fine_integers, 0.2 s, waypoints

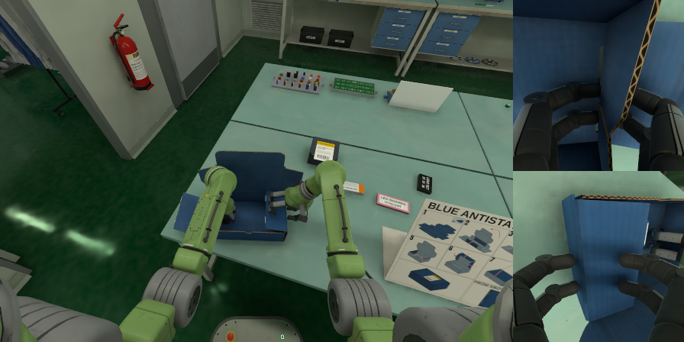R 480 -83 904, 2 47 -88, 3 88 47, 47, tips 19 -33 130, 18 30 129, -18 31 130, -18 -32 130. L 492 139 829, 1 13 -99, 1 99 13, 0, tips 18 10 129, 18 -4 128, -18 -6 128, -18 9 129. Base. Head 0 52. Camera 104 -2 1610, 62 0 -78, 0 -100 0
48015,-8344,90420,517,30348,7616,4660,1871,-3255,13047,1842,3005,12940,-1842,3142,12992,-1842,-3193,13047,49172,13853,82934,181,31212,2087,0,1841,1000,12921,1842,-398,12844,-1842,-579,12765,-1842,926,12913,0,0,0,13,9017

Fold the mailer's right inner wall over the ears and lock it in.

48030,-8186,89498,536,30690,6294,4872,1871,-3103,13047,1842,3290,13104,-1842,3218,13129,-1842,-3100,13048,48791,13956,81703,198,31353,2229,0,1841,502,12666,1842,291,12455,-1842,211,12488,-1842,-197,12448,-19,5,3,32,9016
